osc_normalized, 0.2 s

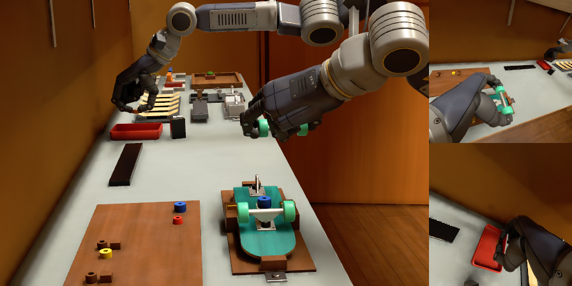R 735 -290 46, 0 1 -100, 100 -6 0, 3, tips 18 33 107, 19 58 108, 6 44 66, -10 42 59, -21 41 53. L 407 148 121, 10 -70 -71, -99 -14 0, 68, tips 16 -6 124, 24 -89 126, 6 -90 125, -10 -43 56, -22 -42 51. Base. Camera 413 1038 331, 11 -96 -26, -99 -10 -3

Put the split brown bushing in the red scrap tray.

[0.001, -0.002, -0.001, 0.000, 0.000, 0.000, 1.00, 0.000, 0.000, 0.000, -0.004, 0.006, 0.006, 0.000, 0.000, 0.000, 0.000, 0.000, 0.007, 0.000, 0.000, 0.000, 0.001, -0.002, 0.000, 0.000, 0.000, 0.000, -0.11, 0.000, 0.000, 0.000, 0.000, 0.000, 0.000, 0.000, 0.000, 0.000, 0.000, 0.000, 0.000, 0.000, 0.000, 0.000, 0.003, -0.021, 0.003]
